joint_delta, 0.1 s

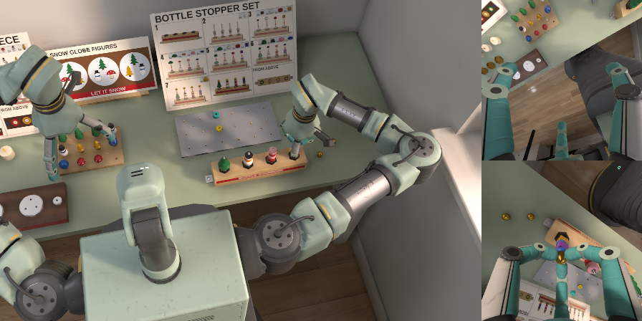R joints 90 75 -94 119 -125 105 98, 390 -392 114, 0 0 -100, -5 100 0, 13, tips 0 -15 132, 12 7 132, -13 7 132. L joints 119 38 -78 117 -103 131 -51, 351 152 376, 0 0 -100, 0 -100 0, 142, tips 0 82 147, 71 -41 147, -71 -41 147. Torso joints 349. Base. Camera -248 -54 1315, 45 -13 -88, -22 -98 3

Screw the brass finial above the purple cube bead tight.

R463500542497490515869487t500506497i492497495m508494495 L499500500501500500501500 B500500500
